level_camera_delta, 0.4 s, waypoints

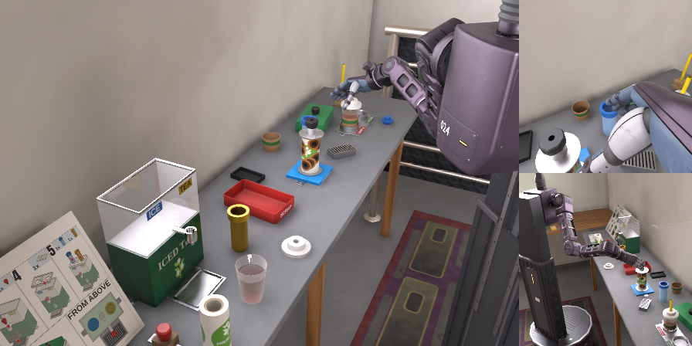R 240 598 1436, -65 74 -15, -23 0 97, 81, tips 13 -10 103, 18 89 104, 3 90 105, -11 90 102, -24 88 86. Base. Camera 845, -1 51 86, 100 2 0

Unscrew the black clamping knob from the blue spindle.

R500501500500500500496t500500500i497500500m500471492r500478498l500489504 B500500500
